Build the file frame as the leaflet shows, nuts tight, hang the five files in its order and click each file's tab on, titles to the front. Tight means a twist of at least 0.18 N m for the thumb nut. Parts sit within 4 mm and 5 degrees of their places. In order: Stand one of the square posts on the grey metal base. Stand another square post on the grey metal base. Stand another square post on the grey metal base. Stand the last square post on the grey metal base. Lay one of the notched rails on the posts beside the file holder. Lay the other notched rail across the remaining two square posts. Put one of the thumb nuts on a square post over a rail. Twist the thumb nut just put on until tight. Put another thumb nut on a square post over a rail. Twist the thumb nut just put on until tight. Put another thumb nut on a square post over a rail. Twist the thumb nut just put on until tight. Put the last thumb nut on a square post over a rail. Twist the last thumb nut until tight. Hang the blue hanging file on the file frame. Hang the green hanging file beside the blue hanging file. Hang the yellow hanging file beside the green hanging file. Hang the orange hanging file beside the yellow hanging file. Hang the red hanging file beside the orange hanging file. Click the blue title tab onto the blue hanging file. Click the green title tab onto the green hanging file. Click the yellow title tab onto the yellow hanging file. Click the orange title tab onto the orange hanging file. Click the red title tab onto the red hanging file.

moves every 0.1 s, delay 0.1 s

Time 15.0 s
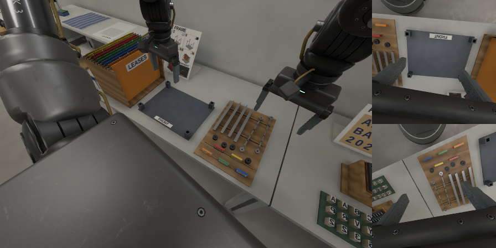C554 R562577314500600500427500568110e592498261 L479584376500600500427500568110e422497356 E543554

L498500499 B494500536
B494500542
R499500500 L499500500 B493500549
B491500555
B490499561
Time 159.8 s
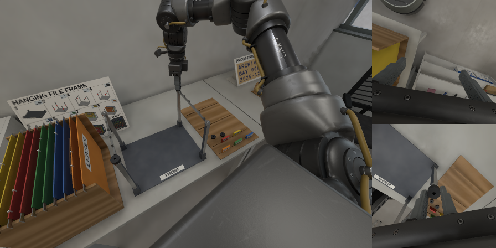C547 R490592399499600499535501594026e539512363 L356586236500600500421500439110e367499177 E462547

R500500500501557499500e499498499
R501500500500559499500e499500500
R501500500500559500500e499497499
R501500500501559500500
R500500500500558499500e499499499
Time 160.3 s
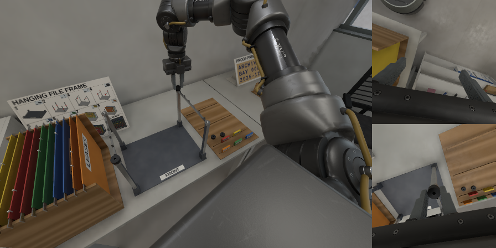C547 R490592399499600500598501520026e540512363 L356586236500600500421500439110e367499177 E462547

R500500500500558499500e498499499
R500500500500559499500e498498499
R501500500500559499500e499500500
R501500500500558500500e499498499
R501500500500559500500
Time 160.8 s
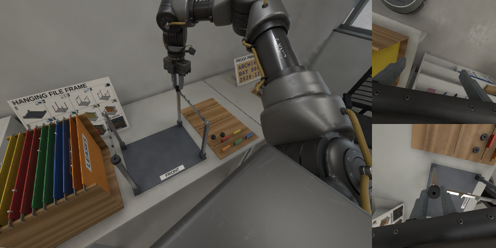C547 R490592399500600500568500427026e540512363 L356586236500600500421500439110e367499177 E462547

R500500500500558500500e498499499
R500500500500558500500
R500500499500558500500e498497499
R500500500500558500500
R500500500500559500500e498498499
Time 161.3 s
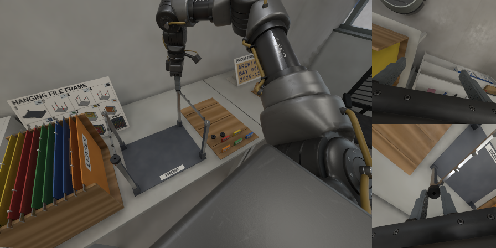C547 R490592399500600500474501404026e539512363 L356586236500600500421500439110e367499177 E462547

R501500500500559500500
R501500500500558500500e500498499
R500500500500559500500
R500500500500555500500e500502501
R500500500500536500500
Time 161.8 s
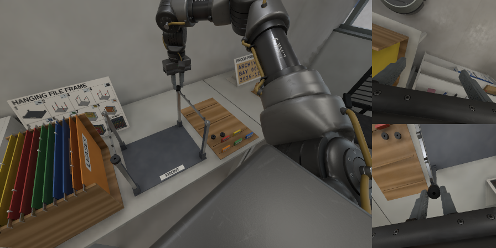C547 R490592399500600500404500472026e539513363 L356586236500600500421500439110e367499177 E462547

R501500500500515500500
hold
hold
R500500500
R500500500500488500515
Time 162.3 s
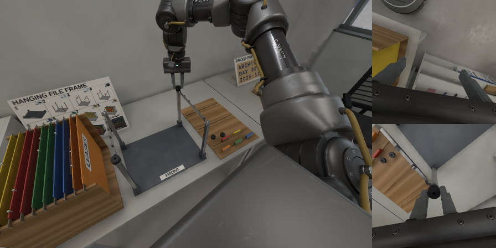C547 R490592399500600500400500494026e539513363 L356586236500600500421500439110e367499177 E462547

R500500500500466500508
R500500500500448500500
R500500500500442500500e498490495
R500500500500442500500
R500499500500442500500
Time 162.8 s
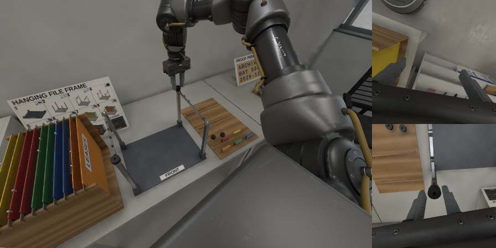C547 R490592399500600500436500423034e538510362 L356586236500600500421500439110e367499177 E462547

R500500499500442500500
R500500500500441500500e500498499
R500500500500441500500
R501500500500442500500e501502501
R500499500500442500500
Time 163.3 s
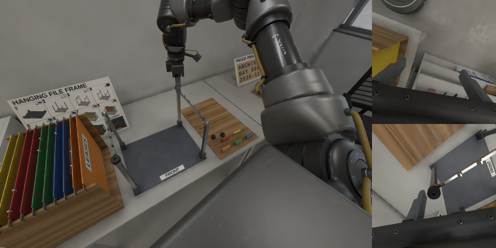C547 R490592399500600500532500405034e538508361 L356586236500600500421500439110e367499177 E462547

R500500500500442500500e501503502
R500500500500442500500
R501501500500441500500e501501501
R500500500500441500500e501500500
R500499500500442500500
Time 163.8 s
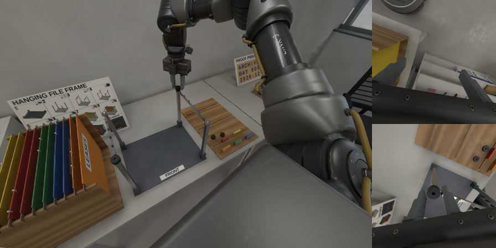C547 R490592399500600500599500488034e538508361 L356586236500600500421500439110e367499177 E462547

R500499500500442500500e500500500
R500500500500441500500
R500501500500442500500e501503501
R500500500500442500500
R501500500500442500500e501503502
